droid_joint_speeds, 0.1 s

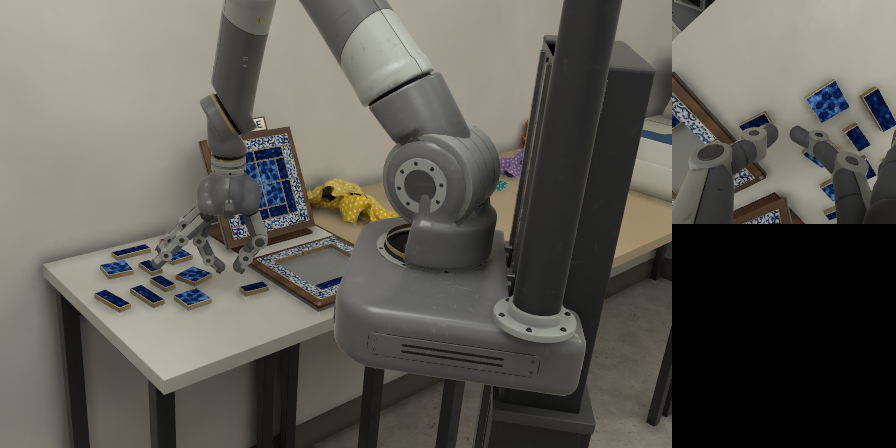R joints 22 36 -19 117 13 35 -80, 428 -294 869, -1 0 -100, 97 25 -1, 13, tips 0 -19 176, 30 125 157, 0 17 178, -30 125 157. Torso joints 794. Base. Camera 52 917 1482, 14 -91 -39, -98 -17 6

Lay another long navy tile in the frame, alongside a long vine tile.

[-0.08, 0.16, 0.35, -0.47, -0.42, 0.21, -0.54, 0.91, 0.000, 0.000, 0.000, 0.000, 0.000, 0.000, 0.000, 0.000, 0.000, 0.000, 0.000, 0.000, 0.000, 0.000, 0.000, 0.00]
